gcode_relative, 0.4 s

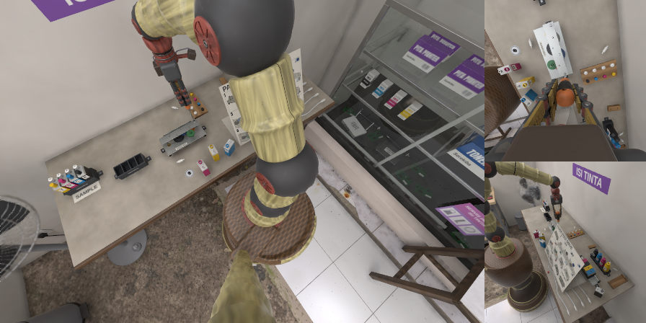R 542 -83 1093, 0 -1 -100, 90 -44 1, 31. Base. Camera 7 131 1653, 28 -28 -92, -73 -69 -1

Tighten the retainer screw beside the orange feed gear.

G91 G1 X0.3 Y-0.2 Z-0.2 A0.2 B0.1 C-48.9 S22.1
